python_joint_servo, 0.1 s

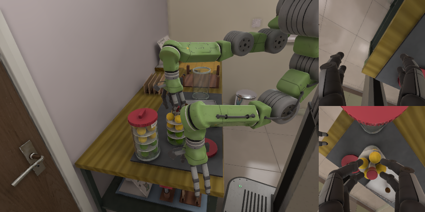R joints -45 39 43 16 139 120 -145, 495 218 212, 0 0 -100, 86 -51 0, 38, tips 18 -27 146, 18 27 147, -18 27 146, -18 -27 147. L joints 45 -29 57 76 133 131 -143, 319 437 88, 0 0 -100, 64 -76 1, 126, tips 18 74 147, 18 -74 147, -18 -74 147, -18 74 147. Torso joints 833. Base. Camera 184 861 632, 45 -74 -50, -88 -47 -8
right.servo_j([-0.788, 0.678, 0.751, 0.273, 2.419, 2.103, -2.537])
right.gripper.move(0.038)
right.move_thumb(0.018, -0.027, 0.146)
right.move_index(0.018, 0.027, 0.147)
right.move_middle(-0.018, 0.027, 0.146)
right.move_ring(-0.018, -0.027, 0.147)
left.servo_j([0.791, -0.499, 0.987, 1.332, 2.314, 2.289, -2.494])
left.gripper.move(0.126)
left.move_thumb(0.018, 0.074, 0.147)
left.move_index(0.018, -0.074, 0.147)
left.move_middle(-0.018, -0.074, 0.147)
left.move_ring(-0.018, 0.074, 0.147)
torso.move(0.833)
base.move(0.000, 0.000, 0.000)

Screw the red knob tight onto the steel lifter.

right.servo_j([-0.787, 0.672, 0.757, 0.274, 2.418, 2.106, -2.539])
right.move_ring(-0.018, -0.028, 0.146)
left.servo_j([0.711, -0.559, 0.948, 1.441, 2.297, 2.198, -2.355])
left.move_thumb(0.018, 0.072, 0.147)
left.move_index(0.018, -0.072, 0.148)
left.move_middle(-0.018, -0.072, 0.148)
left.move_ring(-0.018, 0.072, 0.148)
